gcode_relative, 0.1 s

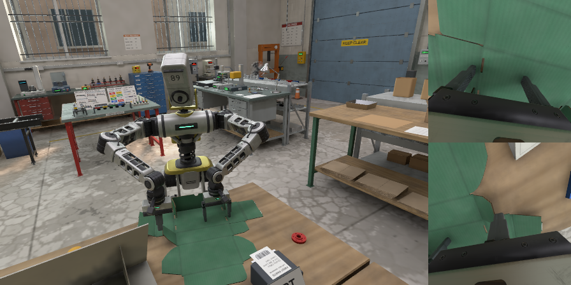R 518 -167 886, 0 -2 -100, 2 -100 2, 0. L 441 81 835, 0 0 -100, 4 -100 0, 100. Base. Camera 1390 -75 1541, -93 16 -34, 18 98 -5

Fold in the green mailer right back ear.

T1 G91 G1 X0.6 Y11.2 Z5.5 A0.8 B0.2 C0.1 S0.0
T2 G91 G1 X0.0 Y0.0 Z0.0 A0.0 B0.0 C0.0 S100.0
M100 (base) 0.0 0.3 0.1
